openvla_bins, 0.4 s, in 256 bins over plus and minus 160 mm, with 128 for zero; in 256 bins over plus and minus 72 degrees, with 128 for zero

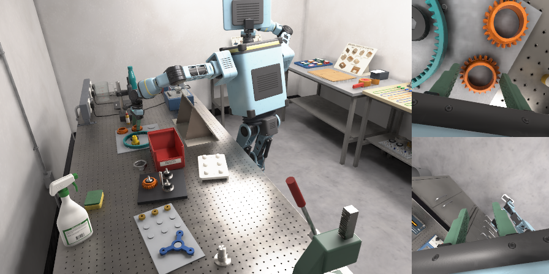R 324 -722 2376, -4 80 60, 98 15 -15, 41. L -448 -70 1929, -12 92 37, -51 -38 78, 70. Base. Camera 833, -5 -89 -46

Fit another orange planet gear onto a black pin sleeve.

128 128 128 128 128 128 96 128 129 129 128 128 128 101 128 128 128
